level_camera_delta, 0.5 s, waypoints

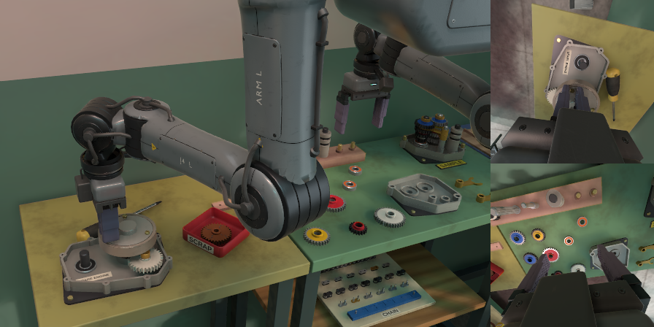R 292 526 1129, 0 100 0, 91 0 41, 94. L -208 587 766, 0 100 0, -41 0 91, 14. Base. Camera 682, 3 50 87, 100 -5 0

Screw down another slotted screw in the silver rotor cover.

R500500500 L500506500500500500486 B500500500
